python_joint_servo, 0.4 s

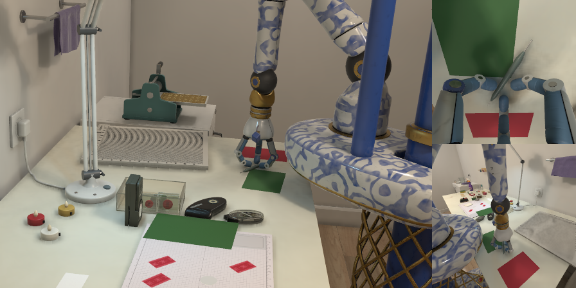R joints -23 38 0 141 19 1 -6, 318 107 3, 1 0 -100, 99 17 1, 26, tips 0 -21 133, 18 10 133, -18 10 133. Torso joints 515. Camera -860 1333 632, 70 -64 -32, -65 -75 6
arm.servo_j([-0.401, 0.666, -0.007, 2.460, 0.329, 0.009, -0.106])
arm.gripper.move(0.026)
arm.move_thumb(0.000, -0.021, 0.133)
arm.move_index(0.018, 0.010, 0.133)
arm.move_middle(-0.018, 0.010, 0.133)
torso.move(0.515)

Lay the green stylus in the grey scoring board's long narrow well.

arm.servo_j([-0.395, 0.674, -0.003, 2.460, 0.328, 0.002, -0.107])
arm.gripper.move(0.022)
arm.move_thumb(0.000, -0.018, 0.133)
arm.move_index(0.015, 0.009, 0.133)
arm.move_middle(-0.015, 0.009, 0.133)
